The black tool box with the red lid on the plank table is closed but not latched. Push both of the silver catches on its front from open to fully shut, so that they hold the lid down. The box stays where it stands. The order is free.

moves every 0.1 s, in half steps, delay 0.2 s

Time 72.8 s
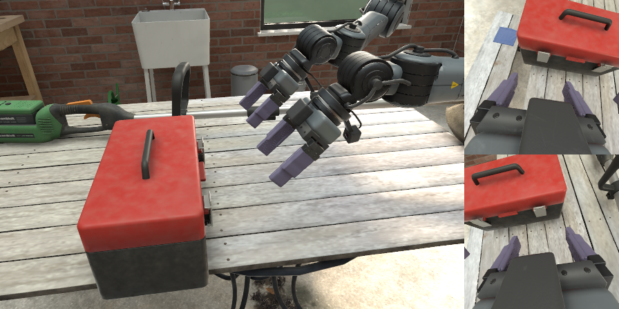C531 R512585433430570491487500599094e611542503 L520584377430571491487500599094e649548381

done
